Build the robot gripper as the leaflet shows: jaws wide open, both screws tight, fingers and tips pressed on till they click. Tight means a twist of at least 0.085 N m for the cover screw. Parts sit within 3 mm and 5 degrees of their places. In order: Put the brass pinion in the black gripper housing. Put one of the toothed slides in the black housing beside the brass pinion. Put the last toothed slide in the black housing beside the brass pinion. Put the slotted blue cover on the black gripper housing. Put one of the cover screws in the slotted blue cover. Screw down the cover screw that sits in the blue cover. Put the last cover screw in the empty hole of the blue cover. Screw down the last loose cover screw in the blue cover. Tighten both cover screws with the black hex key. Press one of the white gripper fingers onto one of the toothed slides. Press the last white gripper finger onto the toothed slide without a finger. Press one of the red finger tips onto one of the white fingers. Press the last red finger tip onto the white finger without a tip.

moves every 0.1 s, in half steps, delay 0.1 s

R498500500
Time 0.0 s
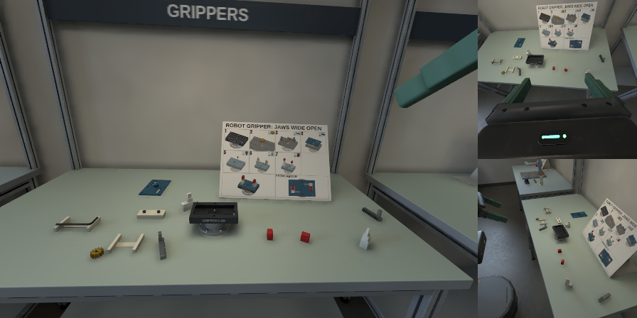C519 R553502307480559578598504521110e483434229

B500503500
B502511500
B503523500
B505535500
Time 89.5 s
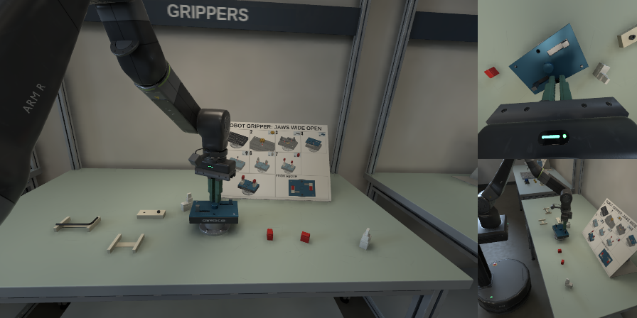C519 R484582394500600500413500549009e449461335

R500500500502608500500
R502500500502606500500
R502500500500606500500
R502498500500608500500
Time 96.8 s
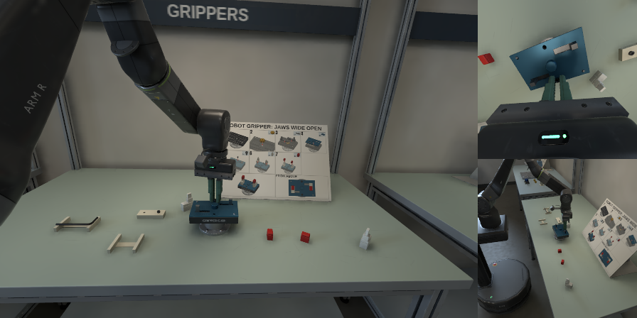C519 R484583394500600500405500530009e449461335

R500498498500608500500
R500498498500608500500
R500498498500608500500
R500498498500606500500
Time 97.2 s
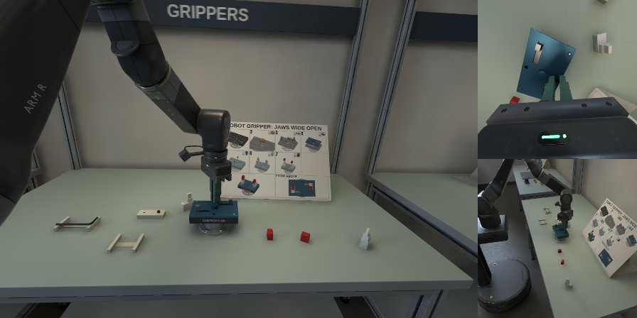C519 R484583394500600500458500591009e449461335

R500498498500606500500
R500498498500608500500
R500498498500608500500
R500498498500608500500
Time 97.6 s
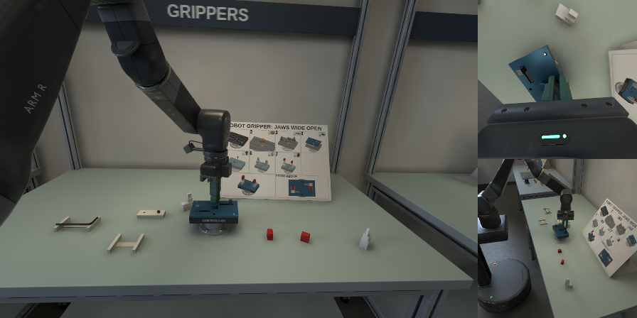C519 R484583394500600500537500593009e449461335

R500498498500608498500
R500498498500606498500
R500498498500606500500
R500498498500600500514
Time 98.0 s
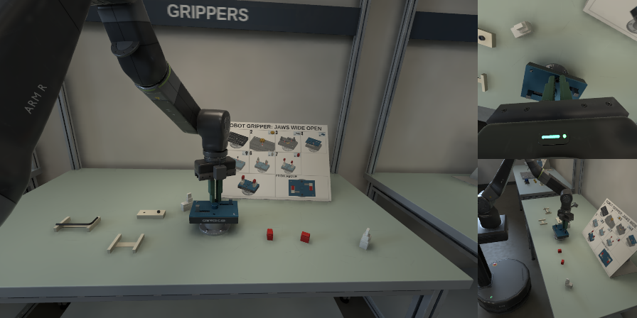C519 R484583394500600499593500536009e449461335

R500498498500562500507
R500498498502522500500
hold
hold
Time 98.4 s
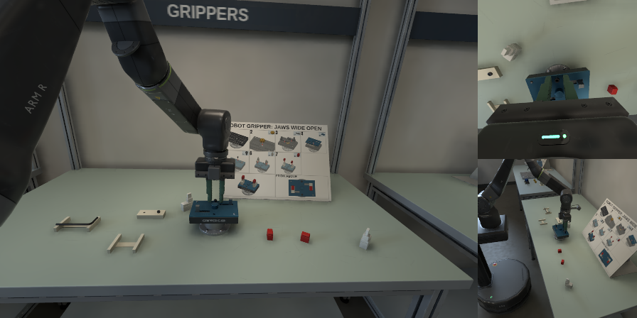C519 R484583394500600500600500498021e450461335

hold
hold
hold
R500500498500454500500
R500500498500408500500
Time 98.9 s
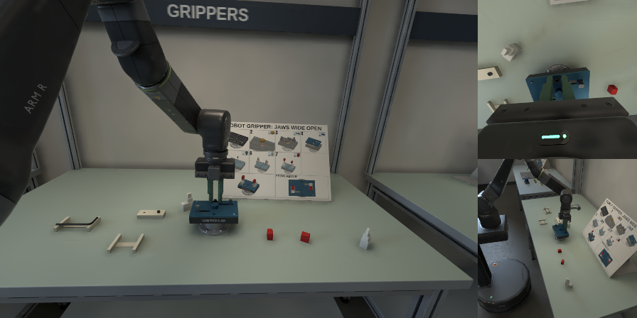C519 R484583394500600500600500503016e450461335

R500498498500394498500
R500498498500394498500
R498498499500392500500
R498498499500392500500
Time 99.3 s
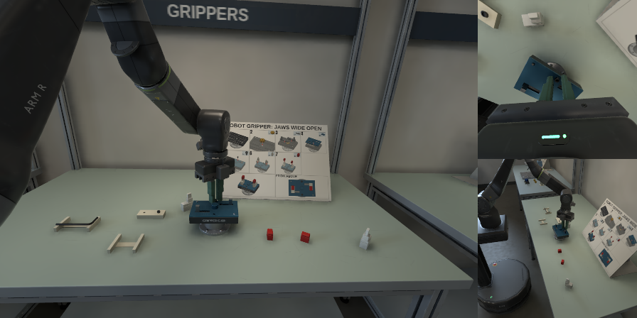C519 R484583394501600500567500574016e449461335

R500498498500392500500
R500498498500392500500
R500498498500394500500
R498498499500394500500
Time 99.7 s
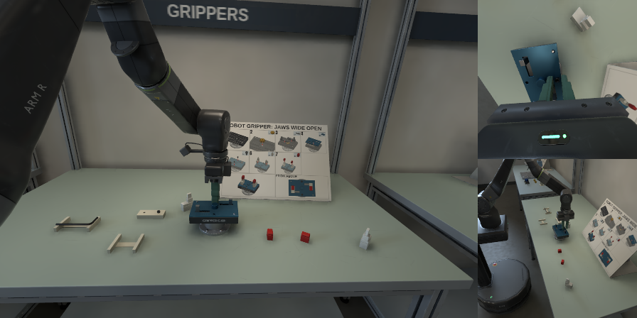C519 R484583394500600500491500600016e449461335

R498498499500392500500
R500498498500392500500
R500498498500394500500
R500498498500394500500
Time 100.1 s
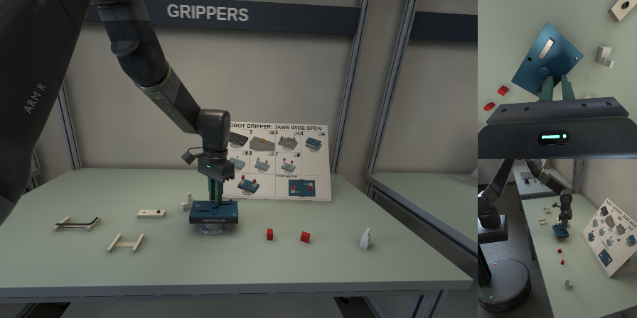C519 R484583394500600500421500561016e449461335

R498500499500392500500
R498500499500392500500
R500498498500392500500
R500498498500392500500
